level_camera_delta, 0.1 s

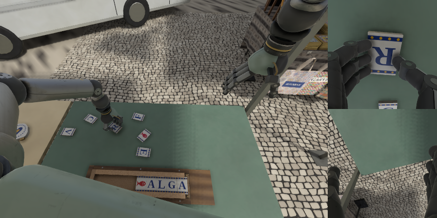R 285 356 346, 0 100 0, -97 0 24, 126, tips 0 -75 145, 23 74 147, 0 74 147, -23 74 147. L -300 768 449, 1 100 -1, -52 0 -85, 30, tips 0 24 144, 23 -24 146, 0 -24 146, -23 -24 146. Base. Head 14 53. Camera 809, 0 80 60, 100 0 0

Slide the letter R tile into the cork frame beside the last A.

R500500500500500500500 L516483489500505500485t500478491i500511497m500512497r500511497 B500500500 E499500
